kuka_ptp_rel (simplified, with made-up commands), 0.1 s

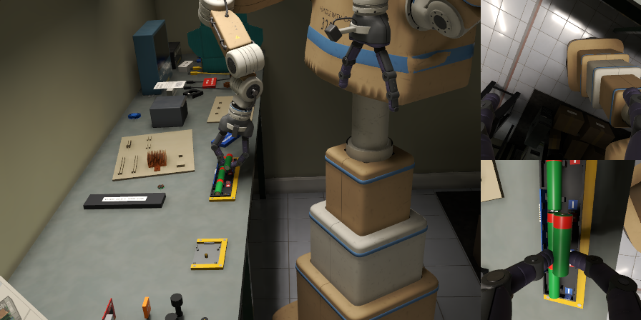R joints 88 0 -122 95 -70 -17 38, 370 -145 60, 23 -19 -96, -82 49 -29, 12, tips 0 -14 146, 0 14 146. L joints 155 47 -121 135 -75 43 -99, 260 306 374, 0 0 -100, 0 -100 0, 126, tips 0 75 146, 0 -74 147. Torso joints 627. Base. Camera 853 1051 730, -35 -81 -46, -90 43 -8

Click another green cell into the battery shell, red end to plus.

R: PTP_REL {A1 -0.56, A2 -0.35, A3 -0.32, A4 -0.74, A5 0.37, A6 -0.35, A7 -0.50}
R: GRIP(0.5)
